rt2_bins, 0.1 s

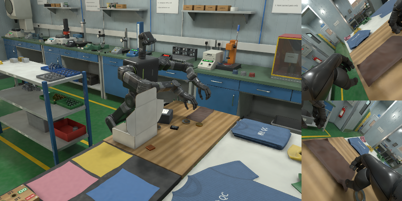R 495 39 900, 19 7 -98, 90 40 20, 38, tips 15 20 124, 21 73 125, 4 73 125, -13 74 122, -28 76 109. L 479 272 909, 28 -2 -96, -96 6 -28, 30, tips 15 -24 125, 21 -69 125, 4 -69 125, -13 -70 122, -28 -72 109. Base. Camera 1434 -1524 1659, -61 70 -36, 75 66 1

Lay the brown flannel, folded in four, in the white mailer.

0 130 130 129 126 131 139 156 128 128 128 128 128 128 128 128 128 128 128 128 128 128 128 130 131 131 128 131 124 177 128 128 128 128 128 128 128 128 128 128 128 128 128 128 128 128 128 128
